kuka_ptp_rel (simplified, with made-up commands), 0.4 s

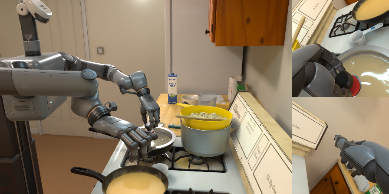R joints 110 121 -115 127 -143 62 -96, 503 -467 1165, 32 -26 -91, 71 -58 41, 0, tips 66 95 79, 27 81 104, 6 85 110, -16 79 105. L joints 49 58 -57 122 59 -57 20, 525 44 1055, 0 1 -100, -60 80 1, 32, tips 17 -22 123, 26 -73 125, 6 -70 124, -13 -40 64. Torso joints 770. Base. Camera 568 -1065 1507, -5 96 -28, 100 4 -3

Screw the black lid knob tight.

R: PTP_REL {A1 0.03, A2 0.04, A3 0.04, A4 0.11, A5 0.00, A6 0.10, A7 -0.01}
L: PTP_REL {A1 7.73, A2 -6.85, A3 2.82, A4 -17.98, A5 38.11, A6 -11.91, A7 -60.76}
L: GRIP(17.6)
L: SET_index({index_x -0.9, index_y 2.8, index_z -1.1})
L: SET_middle({middle_x 0.0, middle_y 1.9, middle_z -0.5})
L: SET_ring({ring_x -0.1, ring_y -0.1, ring_z -4.8})
